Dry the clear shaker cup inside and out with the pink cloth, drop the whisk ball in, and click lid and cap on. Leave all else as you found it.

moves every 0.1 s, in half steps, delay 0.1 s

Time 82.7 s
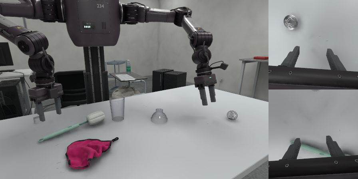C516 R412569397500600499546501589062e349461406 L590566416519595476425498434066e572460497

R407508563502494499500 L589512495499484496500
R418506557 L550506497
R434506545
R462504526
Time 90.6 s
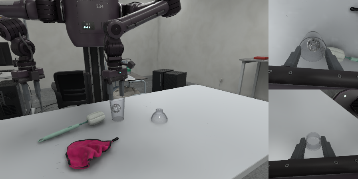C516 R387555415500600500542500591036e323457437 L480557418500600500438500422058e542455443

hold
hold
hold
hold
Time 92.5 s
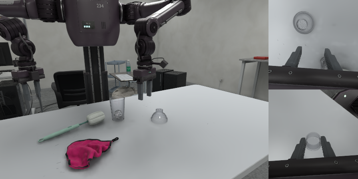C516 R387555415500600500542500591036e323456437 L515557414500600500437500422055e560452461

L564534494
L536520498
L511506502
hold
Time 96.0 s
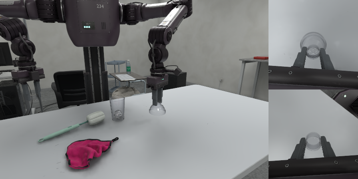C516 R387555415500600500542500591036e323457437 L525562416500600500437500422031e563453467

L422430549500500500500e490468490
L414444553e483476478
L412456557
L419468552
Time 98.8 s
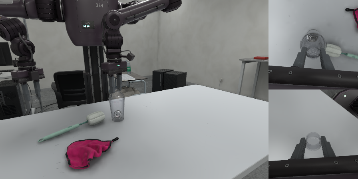C516 R387555415500600500542500591036e323456437 L480549418500600500437500422032e543450444

hold
L498506501
L501512502
L502514503
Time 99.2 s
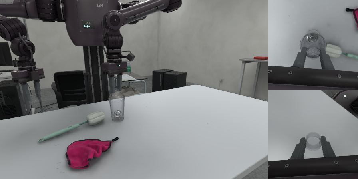C516 R387555415500600500542500591036e323456437 L480549418500600500437500422032e542451444

L502518503
L502522503
L502526503
hold
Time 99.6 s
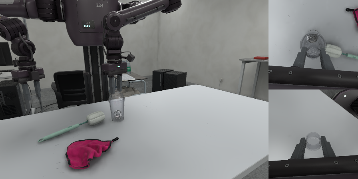C516 R387555415500600500542500591036e323456436 L480550418500600500437500422032e542451443

L504524505500500500500
hold
hold
L504512505
L504500505
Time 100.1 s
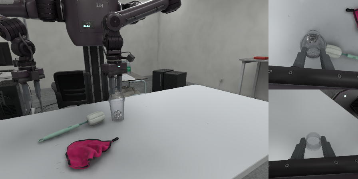C516 R387555415500600500542500591036e323456436 L480550418500600500437500422032e542452443

L501492504
L501488504
hold
L501494504
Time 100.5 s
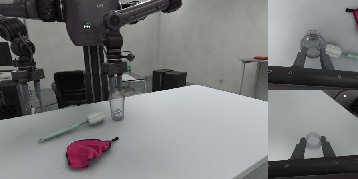C516 R387555415500600500542500591036e323456437 L480549418500600500437500422032e542451444

hold
hold
hold
hold
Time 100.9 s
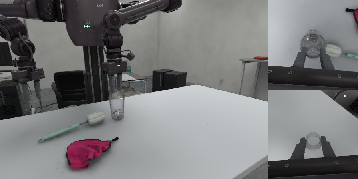C516 R387555415500600500542500591036e323456437 L480549418500600500437500422032e543451444

hold
L502498503
hold
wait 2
L502506503
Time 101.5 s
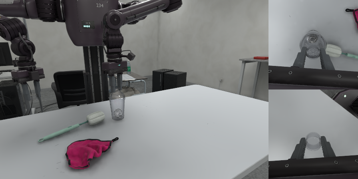C516 R387555415500600500542500591036e323456437 L480549418500600500437500422032e543451444

L501510504500500500524
L500508503
hold
L501500502
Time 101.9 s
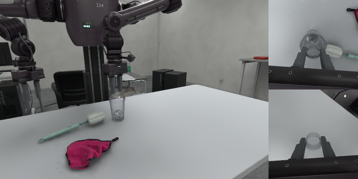C516 R387555415500600500542500591036e323456437 L480550418500600500437500422032e543452444

hold
hold
hold
hold
R532494486 L501478502
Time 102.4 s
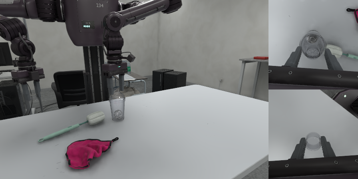C516 R387555415500600500542500591036e323456437 L480550418500600500437500422056e543452444

R562490466 L505458504e505470506
R584486451 L527456509
R596484447 L550468520e537464535
R604480449 L576480530e551458554
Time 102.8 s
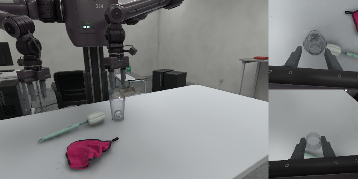C516 R401553406500600500542500591036e332457422 L484543419500600500437500422056e545447446

R606480455 L593492537e560474570
R608480463e603486427 L599502541e567498582
R609480468e607478436 L597510539e561508584
R609480475e613468447 L585514533e547518575
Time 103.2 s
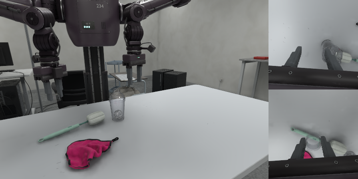C516 R424549396500600500542500591036e353455403 L504542426500600500437500422056e558442461

R612478485e617468459 L567516525
R612478498e615474470 L538512517
R611478511e614474481
R608478526e616460494
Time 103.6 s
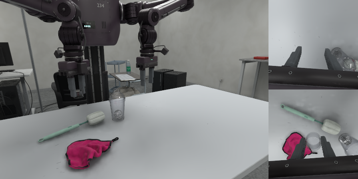C516 R449544394499600500542500591036e378449393 L516545431500600500437500422056e566444474

R601476537e608468503
R587478539e589486508
R571482537e573496510
R538490524
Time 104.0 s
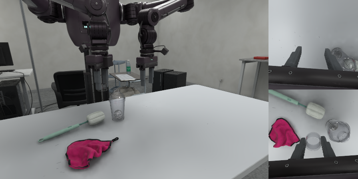C516 R470540401499600500542501591036e401443393 L516545431500600500437500422056e566444475

R509496508
hold
hold
hold
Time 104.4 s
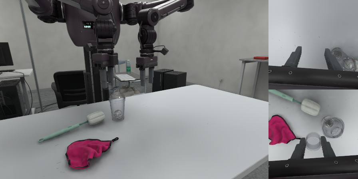C516 R473539402500600500542500591036e406442394 L516545431500600500437500422056e566444474

hold
R509508528523500490500
R519516551544500479500
R520516560552500476500
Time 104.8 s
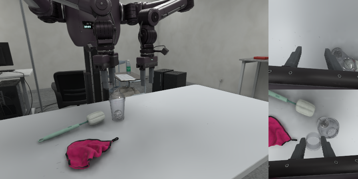C516 R475540407504599511542488590036e404444393 L516545431500600500437500422056e566444474

R519514558550500477500
R515510544531500484500
R509506526511500494500
R506502515
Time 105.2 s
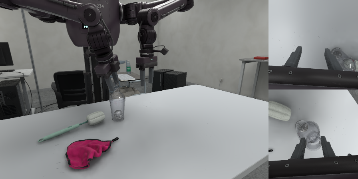C516 R479543416517591538538458582036e396455392 L516545430500600500437500422056e566444474

R504502512497500500500
R502504509485500506500
R499504508472500513500
R499504506466500515500e555468506
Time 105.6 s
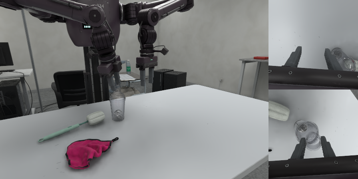C516 R480544419514594532539465585036e399455392 L516545431500600500437500422056e566444474

R501504504464500515500
R499502506464500515500
R498502504468500514500
R496504498480500510500
